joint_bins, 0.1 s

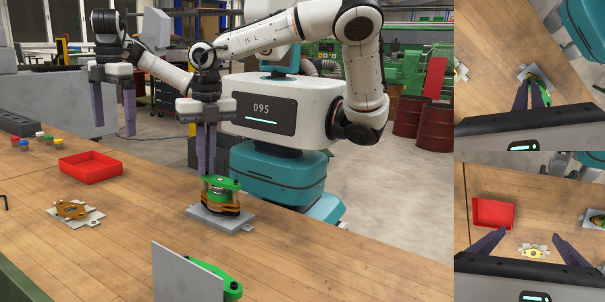R joints 136 55 -108 102 -61 105 -134, 400 -291 177, 0 0 -100, 1 100 0, 128. L joints 142 6 -116 99 142 -71 130, 348 -17 114, -1 0 -100, -85 52 0, 9. Torso joints 252. Base. Camera 934 496 418, -75 -58 -32, -62 79 2

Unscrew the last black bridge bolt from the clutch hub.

128 128 128 128 128 128 128 255 130 127 126 129 130 130 144 37 128 128 128 128
